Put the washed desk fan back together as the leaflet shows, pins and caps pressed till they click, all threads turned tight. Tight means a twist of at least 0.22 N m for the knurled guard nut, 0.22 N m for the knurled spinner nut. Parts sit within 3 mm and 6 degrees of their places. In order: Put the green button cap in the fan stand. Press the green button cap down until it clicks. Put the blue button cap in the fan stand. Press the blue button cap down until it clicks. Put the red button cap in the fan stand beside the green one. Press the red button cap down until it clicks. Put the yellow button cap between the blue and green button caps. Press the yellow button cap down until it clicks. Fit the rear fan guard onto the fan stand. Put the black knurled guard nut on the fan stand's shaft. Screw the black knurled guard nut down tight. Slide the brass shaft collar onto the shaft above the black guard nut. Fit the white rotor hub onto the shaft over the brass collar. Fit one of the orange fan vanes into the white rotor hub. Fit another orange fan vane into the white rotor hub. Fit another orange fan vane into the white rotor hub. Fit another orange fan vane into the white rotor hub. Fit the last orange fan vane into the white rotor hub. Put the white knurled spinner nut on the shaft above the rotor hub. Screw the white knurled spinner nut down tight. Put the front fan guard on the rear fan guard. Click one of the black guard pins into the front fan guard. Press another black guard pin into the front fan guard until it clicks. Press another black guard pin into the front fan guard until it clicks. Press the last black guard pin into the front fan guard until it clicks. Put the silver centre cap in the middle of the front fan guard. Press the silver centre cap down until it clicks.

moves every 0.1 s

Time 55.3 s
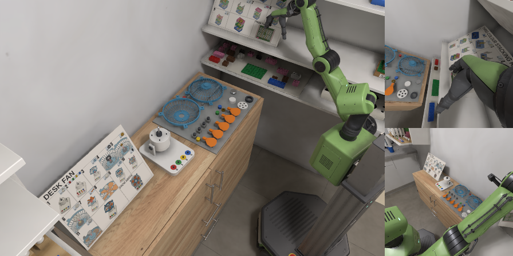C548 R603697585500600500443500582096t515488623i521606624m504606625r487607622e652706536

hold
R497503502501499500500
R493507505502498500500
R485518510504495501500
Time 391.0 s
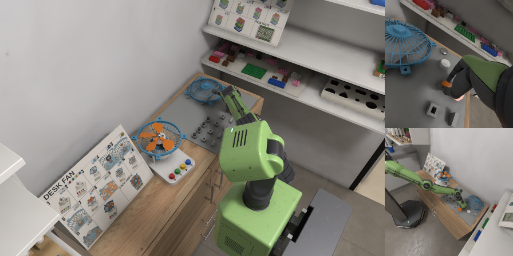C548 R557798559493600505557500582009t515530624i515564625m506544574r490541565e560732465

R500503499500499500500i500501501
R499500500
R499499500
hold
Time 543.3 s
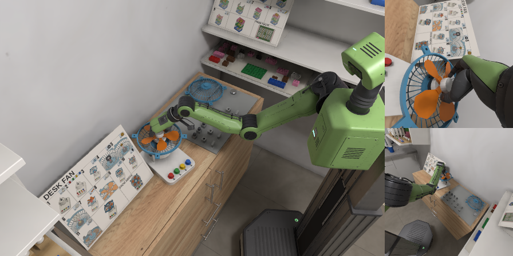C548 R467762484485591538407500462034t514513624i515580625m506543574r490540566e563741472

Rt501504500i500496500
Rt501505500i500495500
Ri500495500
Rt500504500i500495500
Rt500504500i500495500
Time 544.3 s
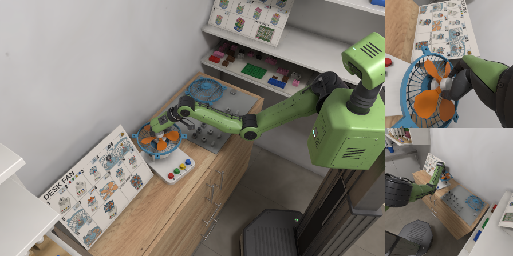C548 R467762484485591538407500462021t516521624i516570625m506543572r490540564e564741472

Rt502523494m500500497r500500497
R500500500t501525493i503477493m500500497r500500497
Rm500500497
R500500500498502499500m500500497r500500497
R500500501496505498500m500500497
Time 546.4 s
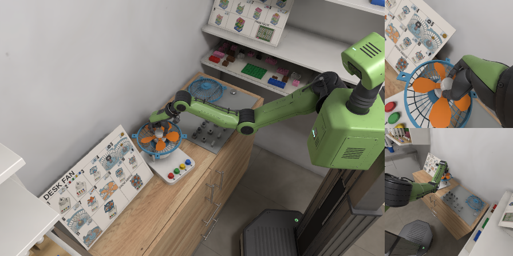C548 R467762484498600492404500529020t513522624i517569625m506545563r490543556e561737476

R501499502492513503500t508524493
R502499502492512504500
R502499502492512504500
R502500502492511504500
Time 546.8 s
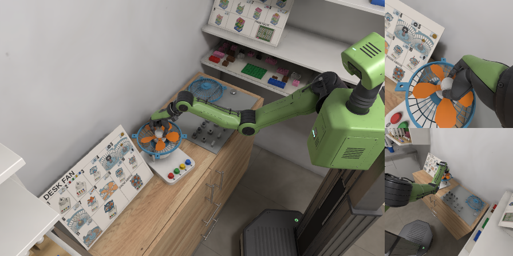C548 R467762484491598481411500545020t514523624i517569625m506545563r490543556e563739477

R501500502493510504500
R502500502494509505500t509523493i501478493
R502499502495508505500
R502499502495507504500
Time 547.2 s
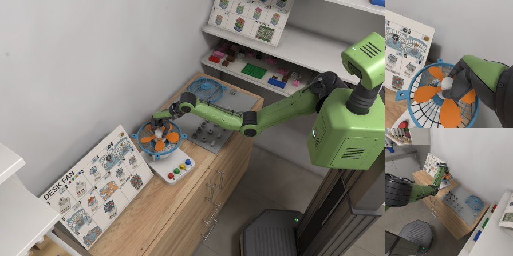C548 R467762484483595474417500556019t514523624i515569625m506545563r490543556e565742477

R501499501497505502500
hold
R501498501
hold
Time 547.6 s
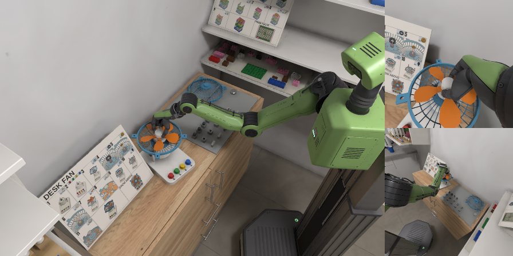C548 R467762484480594472419500559019t516523624i514569625m506545563r490543556e566743477

hold
hold
hold
R502497501
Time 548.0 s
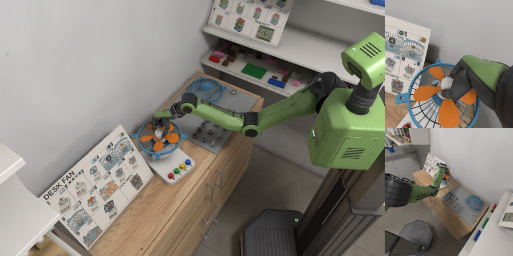C548 R467762484480594473419500559020t517523624i514569625m506545563r490543556e566743477

hold
hold
R502496500t503521495i503481495
Rt501510498i501491498
Rt500499500i500501500
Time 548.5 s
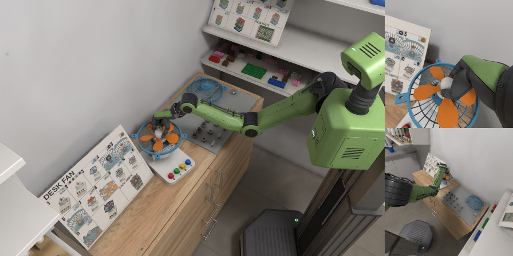C548 R467762485480594473419500559020t518522624i515569625m506545563r490543556e566743477

Rt500498500i500501500
Rt500497500i500502500
Rt500497500i500502500
Rt499495500i500505500m500499504r500498503
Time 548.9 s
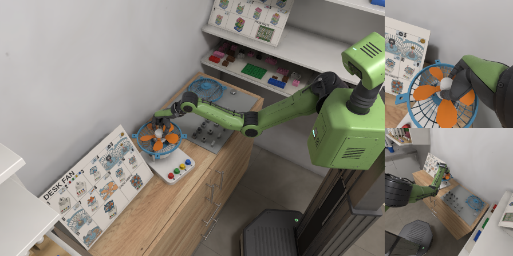C548 R467761485480594473420500560025t518520624i514573625m506545563r490543556e566743477

Rt498496500m500498507r500499505
Rt498498500i501503500m500498508r500499506
Rm500500506r500499506
Rt499500500m500500504r500499505
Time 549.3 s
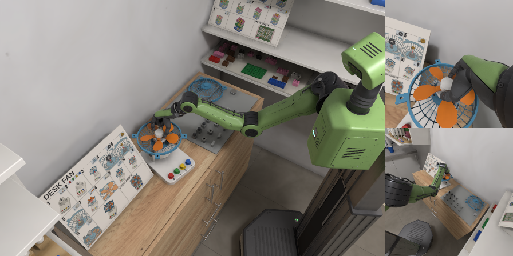C548 R467761485480594473420500560030t516516624i515578625m506543571r490542562e566743477

R499500499502497499500r500499504
R499500499505493496500m500500502r500499502
R498499499509488495500
R498499498511485494500
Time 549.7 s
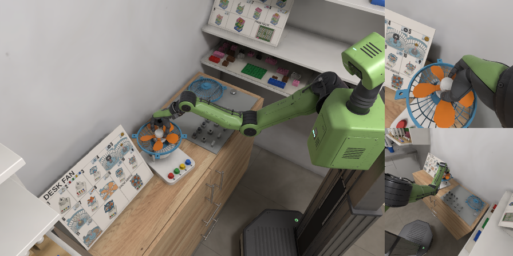C548 R467762485486597478414500552030t516516624i515578625m506543574r490540566e564741477

R498499498511484494500
R499499498512483495500
R499499498513481496500
R500500497513481496500
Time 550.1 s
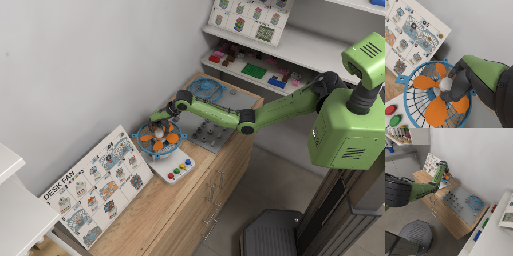C548 R467761485498600493404500528030t516516624i515578625m506543574r490540566e561737476

R500500497513481497500
R500500497513481498500
R500500497512483500500
R500500498510485500500
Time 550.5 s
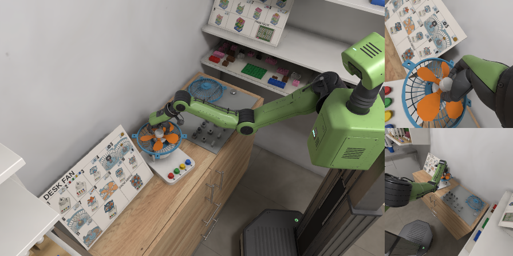C548 R467761484500599511400500501030t516516624i515578625m506543574r490540566e560736475

R500500499507490500500
R500499499
hold
hold
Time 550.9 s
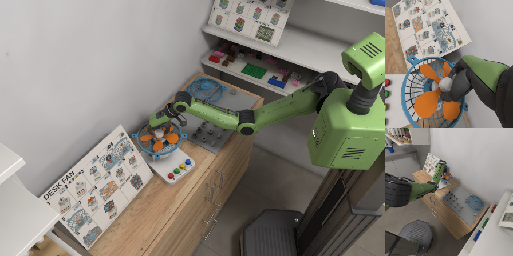C548 R467761484499598517400500492030t516516624i515578625m506543574r490540566e560737474

hold
hold
R500501500
R499502499
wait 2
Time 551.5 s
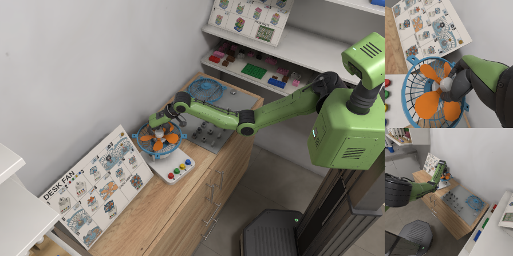C548 R467762484499599517400500492030t516516624i515578625m506543574r490540566e560737474

hold
Rt500505500i500495500
hold
Ri500495500
Rt500504500i500495500
Rt499504500
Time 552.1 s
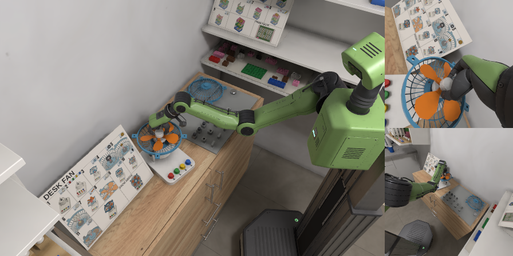C548 R467762484499599517400500492023t516520624i515572626m506543574r490540566e560737474

Rt499500500i500499500
Rt500509498i501491498m500500499r500500499
Rt501518496i502482495m500500497r500500497
Rt502524494i503476493
R500499500499502500500m500500497r500500497
R500499501497504500500t502524493i503477493m500500497r500500497
